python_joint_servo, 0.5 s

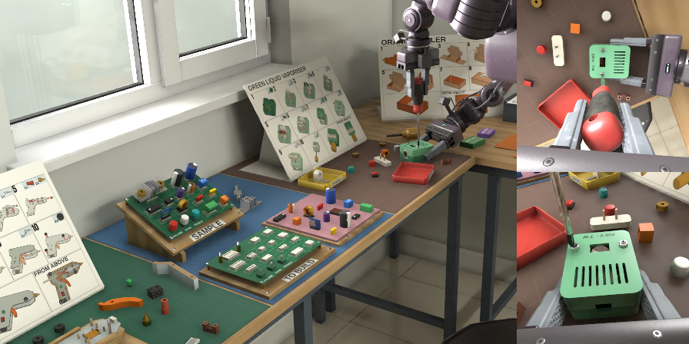R joints 61 46 -121 84 13 25 -125, 454 -67 757, 21 87 -45, 97 -23 0, 66. L joints 110 4 -115 93 -65 19 -18, 442 -34 953, -1 0 -100, -30 -95 1, 33. Torso joints 742. Base. Camera -827 1508 1478, 75 -56 -36, -62 -78 -6
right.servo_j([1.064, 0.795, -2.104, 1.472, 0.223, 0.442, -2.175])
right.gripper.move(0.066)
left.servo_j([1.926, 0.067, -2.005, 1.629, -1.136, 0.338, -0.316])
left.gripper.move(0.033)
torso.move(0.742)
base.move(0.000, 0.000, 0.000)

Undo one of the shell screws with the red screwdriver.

right.servo_j([1.067, 0.797, -2.104, 1.475, 0.221, 0.444, -2.174])
right.gripper.move(0.056)
left.servo_j([1.832, 0.106, -1.913, 1.623, -1.241, 0.244, 0.744])
left.gripper.move(0.023)
